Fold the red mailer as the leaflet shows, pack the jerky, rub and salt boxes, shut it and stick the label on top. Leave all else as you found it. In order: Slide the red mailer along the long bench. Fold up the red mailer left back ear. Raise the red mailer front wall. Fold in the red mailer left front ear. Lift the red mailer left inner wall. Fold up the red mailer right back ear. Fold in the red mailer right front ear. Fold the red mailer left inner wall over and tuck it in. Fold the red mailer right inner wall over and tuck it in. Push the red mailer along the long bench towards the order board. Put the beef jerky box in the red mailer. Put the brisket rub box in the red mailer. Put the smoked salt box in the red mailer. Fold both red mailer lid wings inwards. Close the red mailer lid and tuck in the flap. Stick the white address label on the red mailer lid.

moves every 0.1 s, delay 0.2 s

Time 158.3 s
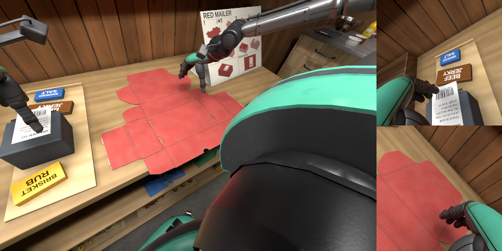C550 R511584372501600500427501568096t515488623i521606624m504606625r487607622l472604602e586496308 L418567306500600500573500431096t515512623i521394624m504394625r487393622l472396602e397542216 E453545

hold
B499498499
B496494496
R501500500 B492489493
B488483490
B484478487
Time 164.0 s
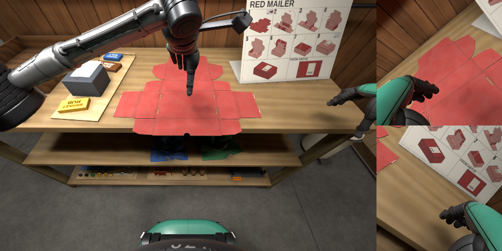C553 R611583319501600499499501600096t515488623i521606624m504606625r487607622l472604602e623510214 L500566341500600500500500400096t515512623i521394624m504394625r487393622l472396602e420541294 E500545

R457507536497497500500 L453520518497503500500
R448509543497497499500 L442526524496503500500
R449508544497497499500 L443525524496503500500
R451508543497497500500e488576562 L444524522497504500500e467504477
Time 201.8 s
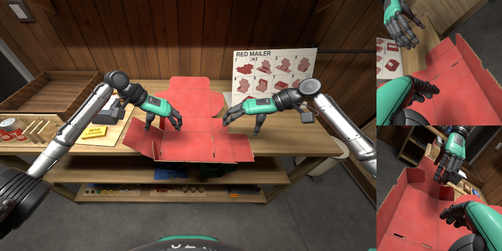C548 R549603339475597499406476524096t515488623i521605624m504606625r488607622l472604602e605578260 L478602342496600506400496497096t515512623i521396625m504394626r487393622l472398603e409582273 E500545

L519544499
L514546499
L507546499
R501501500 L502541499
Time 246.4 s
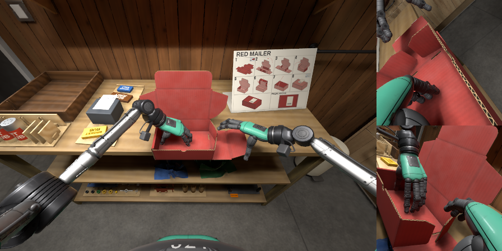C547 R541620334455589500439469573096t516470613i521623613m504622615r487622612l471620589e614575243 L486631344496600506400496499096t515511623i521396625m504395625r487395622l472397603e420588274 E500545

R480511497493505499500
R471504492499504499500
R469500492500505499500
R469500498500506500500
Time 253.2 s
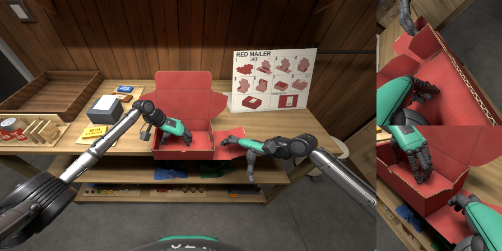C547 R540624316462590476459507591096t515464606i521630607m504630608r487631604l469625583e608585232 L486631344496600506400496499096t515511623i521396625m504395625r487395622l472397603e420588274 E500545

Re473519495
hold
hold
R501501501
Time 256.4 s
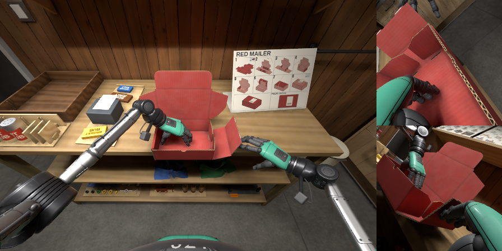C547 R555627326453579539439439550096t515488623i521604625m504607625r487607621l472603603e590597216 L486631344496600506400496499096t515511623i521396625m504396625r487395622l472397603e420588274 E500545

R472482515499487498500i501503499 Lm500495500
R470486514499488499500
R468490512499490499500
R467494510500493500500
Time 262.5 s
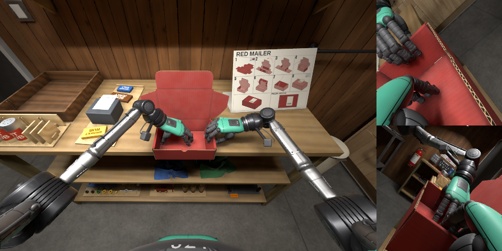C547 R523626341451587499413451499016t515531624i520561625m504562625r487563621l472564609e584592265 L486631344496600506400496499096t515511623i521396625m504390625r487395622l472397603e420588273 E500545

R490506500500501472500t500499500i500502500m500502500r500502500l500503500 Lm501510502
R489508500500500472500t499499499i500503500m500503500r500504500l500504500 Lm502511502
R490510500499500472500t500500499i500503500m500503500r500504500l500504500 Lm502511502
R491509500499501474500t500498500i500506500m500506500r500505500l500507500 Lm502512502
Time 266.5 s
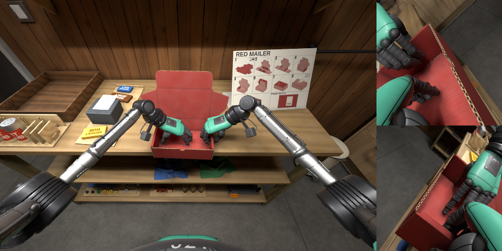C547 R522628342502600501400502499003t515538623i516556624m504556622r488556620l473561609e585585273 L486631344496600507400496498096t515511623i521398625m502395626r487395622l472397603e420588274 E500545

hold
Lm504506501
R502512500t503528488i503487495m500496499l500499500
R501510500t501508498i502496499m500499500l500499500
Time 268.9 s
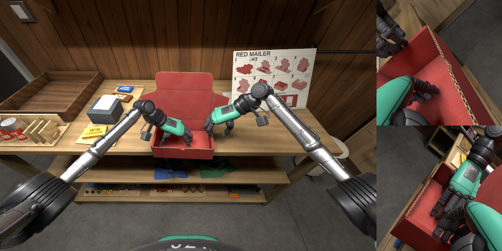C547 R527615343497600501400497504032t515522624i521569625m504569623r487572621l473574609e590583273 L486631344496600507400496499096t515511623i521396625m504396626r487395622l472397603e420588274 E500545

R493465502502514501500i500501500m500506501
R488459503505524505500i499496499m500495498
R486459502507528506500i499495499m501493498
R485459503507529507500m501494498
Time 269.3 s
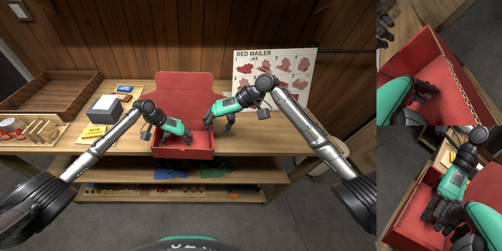C548 R525604342497600503402497518046t515520624i522579627m503582628r487575621l472577609e591581272 L486631343496600506400496499096t515511623i521396625m505396625r487395622l472397603e420588273 E500545

R483460506506529507500 Lm501505501
R482460508506529507500
R481459508507529507500
R480460508507529507500
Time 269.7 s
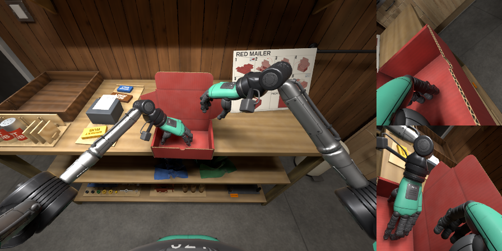C547 R518586345491598516419483557040t515520624i521575626m504575625r487575621l472577609e592582270 L486631344496600506400496499096t515511623i521396625m504396625r487395622l472397603e420588274 E500545

R481461511507529507500
R482464514507529507500
R484470520508529506500
R486475525508529506500 Lm500505502
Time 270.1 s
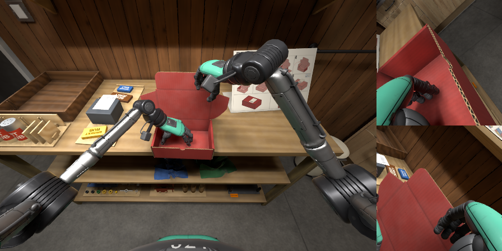C547 R510568349491595531454469583040t515520624i521575626m504575625r487575621l472577609e584582277 L486631344496600506400496499096t515511623i521396625m504396625r487395622l472397603e420588274 E500545

R487477528508529505500
R488483527507526504500e468484520
R493503519504516502500e486493508
R498522510e501505496
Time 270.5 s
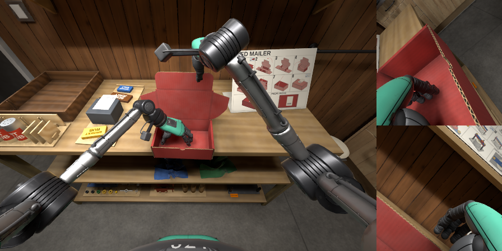C547 R504556360499590545495455589040t515520624i521575626m504575625r487575621l472577609e568579287 L486631344496600506400496499096t515511623i521396625m504396625r487395622l472397603e420588274 E500545

R501531506
R502529506
R501517504
R499506502
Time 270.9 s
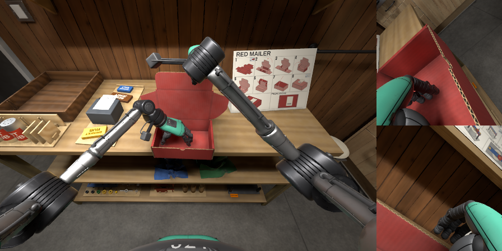C547 R503565364502589546504454588040t515520624i521575626m504575625r487575621l472577609e565579288 L486631344496600506400496499096t515511623i521396625m504396625r487395622l472397603e420588274 E500545

hold
R500501501500500500500
Rt500502500i500496500m500496500r500497500l500496500
R500500501t500504500i500494500m500495500r500495500l500494500
Rm500495500 Lm501504501
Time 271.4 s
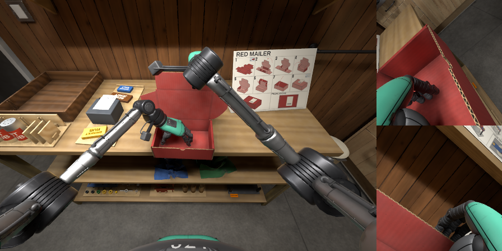C547 R504568365502588547503453588040t515520624i521575626m504575625r487575621l472577609e566581286 L486631344496600506400496499096t515511623i521396625m504396625r487395622l472397603e420588274 E500545

Rt500504500i500494500m500495500r500495500l500495500
Rt500504500i500494500m500495500r500495500l500495500
Ri500494500m500495500r500495500l500495500
Rt500504500i500494500m499495500r500495500l500495500
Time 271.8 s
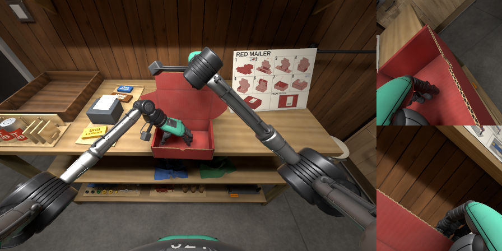C547 R503568365502588547503453588030t515523624i521568626m504569625r487570621l472571609e566581286 L486631344496600506400496499096t515511623i521396625m504396625r487395622l472397603e420588274 E500545

Rt500504500i500494500m499495500r500495500l500495500
Rt500504500i500494500m500495500r500495500l500495500 Lm500504502
Rt500504500i500494500m500494500r500495500l500495500
Rt500504500i500494500m500494500r500495500l500495500
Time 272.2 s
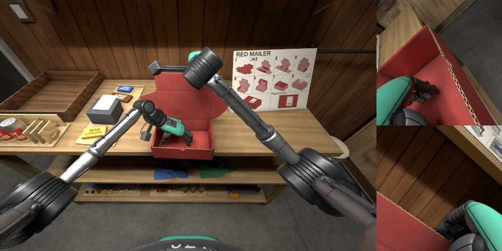C547 R503568365502588547503453588019t515528624i521561626m504563626r487563622l472565609e566581286 L486631344496600506400496499096t515511623i521396625m504396625r487395622l472397603e420588274 E500545

Rt500505500i500493500m500494500r500495500l500495500
Rt500505500m500494499r500495500l501495500
Rt500505500m500495500r500495500l501495500
Rt501509497i500493497m500498499r500492500l500492500
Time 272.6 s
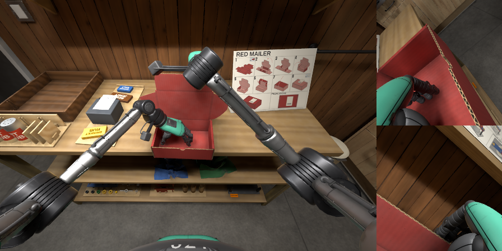C547 R503568365502588547503453588007t515532624i521554626m504556626r487557622l472559609e566581286 L486631344496600506400496499096t515511623i521396625m504395625r487395622l472397603e420588274 E500545

Rt503524490i499485493m501496497r500493500l500499500
Rt505537481i498480490m501493495l501497499 Lm501505502
Rt505539479m501493495r501494497l502496499
Ri497482491m500493496r502492496l501496499
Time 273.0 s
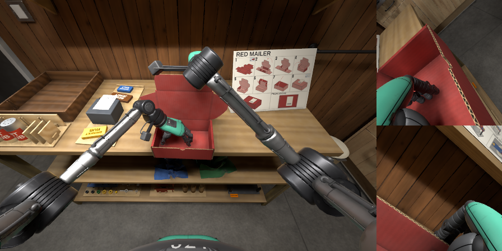C547 R503568365502589546503454589001t515534624i521548625m504551624r487550622l471554610e566581286 L486631344496600506400496499096t515511623i521396625m504395625r487395622l472397603e420588274 E500545

Rt505537480i498481490
Rl502495498
Ri498481491l502496499
R500501500503501500500
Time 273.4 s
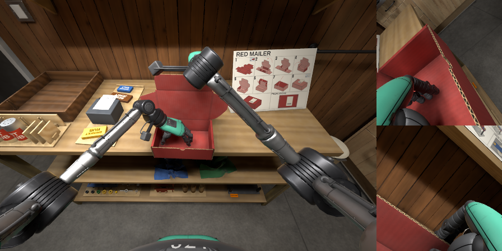C547 R503568365502589546503454589000t515536623i521548625m504550623r487550622l472554610e566581286 L486631344496600506400496499096t515511623i521396625m504396625r487395622l472397603e420588274 E500545

R500504498514501500500
R500509497524501499500
R501521502526502499500
R501533510525501499500e517515478
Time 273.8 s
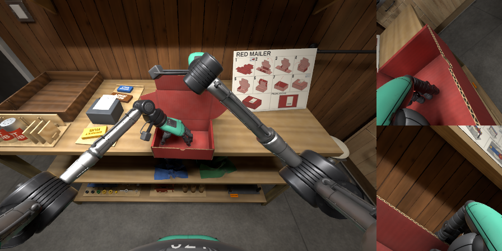C547 R503568364502584554503446584000t515536624i521548625m504549623r487549622l472553610e569582284 L486631344496600506400496499096t515511623i521396625m504396625r487395622l472397603e420588273 E500545

R501543516521501499500e512512482
R502543517515501500500t505534482i498480490m501492497r502491495
R501527509508500500500
R500510498500500500500
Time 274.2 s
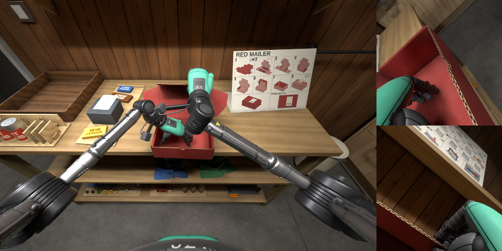C547 R503576368504559581502419559000t515538623i521549625m504550623r487550622l473551609e575588276 L486631344496600506400496499096t515511623i521396625m503395625r487395622l472397603e420588274 E500545

R500491490490500501500i498479489m501491496r502492496
R500481487483500502500
R499487492487500501500
Rt504535481i498481490r501494497l499499500
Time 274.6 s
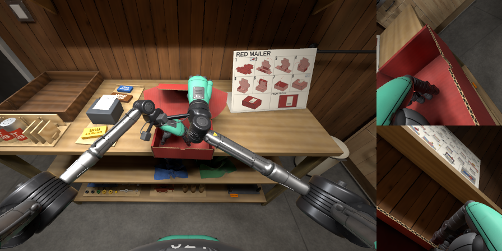C547 R503578367504555583502417555000t516537623i521549625m504550624r488549622l474550609e576589274 L486631344496600506400496499096t515511623i521396625m504396625r487395622l472397603e420588274 E500545

R500502501
hold
Rt503526489i498486494m501495498r500496498 Lt500498501i500503501m501505501r500502500l500503501
Rt501508497i499496498m500498499r500499499 Lt500492501i500509501m500509500r500508500l500507504
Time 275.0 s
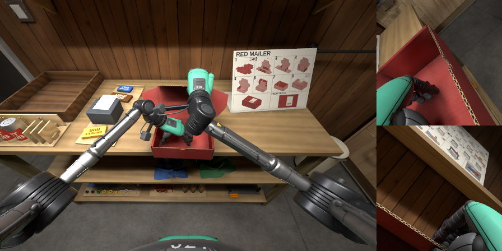C547 R503574364503564577502423564000t516537623i521549625m504549624r488549622l473549609e575588275 L486631344496600506400496499096t515511623i521396625m504396625r487395622l472397603e420588274 E500545

Rt500499500i499500500m500501500r500501500l500501500 Lt500488501i500511501m500512500r500511500l500509504
Rt499499500i499501500r500501500l500502500 Lt500488500i500510499m500513500r500511500l500505502
Rt500499500i500502500m500502500r500502500l500503500 Lt500497502i500502501m500502501r500502500l500499500
Rt500498500i500503500m500503500r500503500l500504500 Lt500486501i500510502m500505501r500500499l500499500
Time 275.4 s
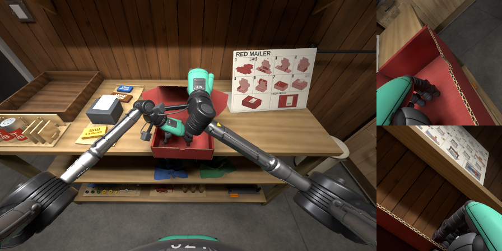C547 R503574364503564577502423564000t516535624i521550625m504551624r488550622l473550609e574588275 L487631344496600506400496499087t515503625i521401625m504400624r487404622l472406607e420588274 E500545

Rt500494500i500509500m500509500r501506500l500507500 Lt501471498i500519502m500509501r500501500
Rt499489500i499518500m500514501r500517500l500515500 Lt502460495i500525501m501513501l500502501
Rt499485500i499517500m500514501r500520500l499518501 Lt502470494i500524500m501512500r500502500
Rt500483500i499519500m500516501r499521500l500522500 Lt499517499i500511499m500507500r500508500l500508502
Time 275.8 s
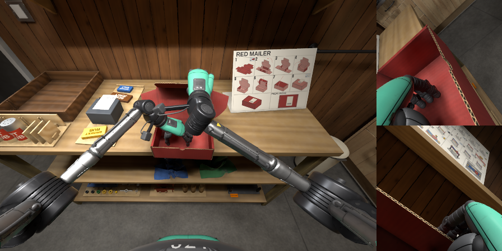C547 R503575364503564576502424564010t516531624i522556625m504557624r488555622l473556609e575589275 L487631343496600506400496499060t515480626i521405626m504406625r487407622l472405607e420588274 E500545

Rt500482501i500518500m500517501r500513500l500519500 Lt498533502i501502499m500498500r500502500l500502501
Rt500482501i500519500m500518501r500517500l500520499 Lt498533502i501497499m500495500
Rt500488500m500516500r500514500l500514499 Li501497500m500495500r500497500l500498500
Rt500495500 Lm500496500l500499500
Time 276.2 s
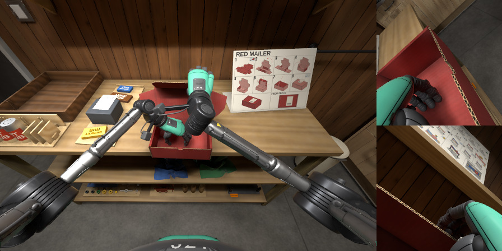C547 R503575364503564576502424564053t515511625i521580626m504577625r488578622l472582610e574589275 L486631344496600505400496499059t515487625i521412625m504414625r487412622l472410609e420588274 E500545

Lm500496500
Ri500501500
R500498498
R500489487 Lm499498501
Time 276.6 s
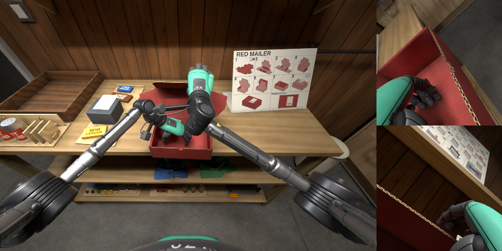C547 R503575364503564576502424564072t515503625i521590626m504590625r488591622l472592608e575589275 L486631344496600506400496499072t514497625i521410625m504410625r487410622l472409608e420587274 E500545

R500481476e503499499 Li501499501
R499479470e503499499
R499481468
R499485467
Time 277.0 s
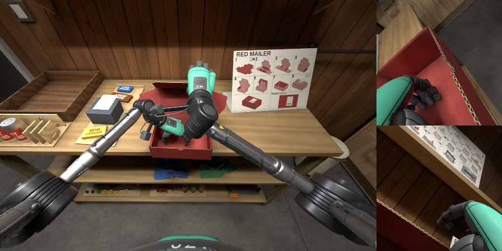C547 R503569357503564577502423564072t515503625i521590626m504590625r488591622l472592608e575589275 L486631344496600506400496499072t514497625i521410625m504409625r487409622l472409609e420588274 E500545

R498491467499499500500 L498503498
R499510470496498500500 L495483495
R500528473493498500500e509508484 L493461490
R500534474492498499500 L490449485500498501500m501501500e479489500
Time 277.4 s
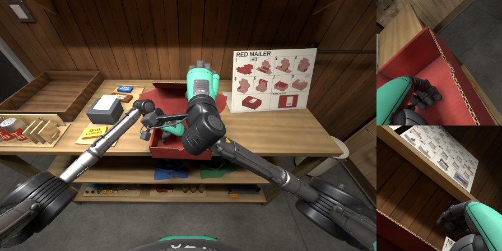C547 R503564342502565576502424565072t515503625i521590626m504590625r488591622l472592608e575590273 L485631343494600505400495499074t514497625i521409626m503408626r487409622l472409609e420587273 E500545

R501535474491497499500 L487453478500495498500i499501500m501502500
R501536474491497500500 L483466467501488493500
R500537475491497500500 L482481457501480489500
R501537476491497499500e514503481 L484497451502477487500
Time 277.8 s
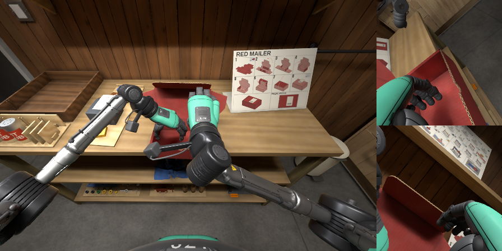C547 R503579330500574567499433574072t515503625i521590626m504590625r488591622l472592608e580594264 L481611335496600506400497493073t514497625i521409626m504409626r487409622l472409609e411584272 E500545

R502537477491496499500e516500483 L488511450503476487500e467505423
R504537479491496499500e517498482 L492524452504477489500e469493422
R506538480490495498500 L496530456505478490500e472480431
R510538483490494498500 L498527468504477492500e490489440
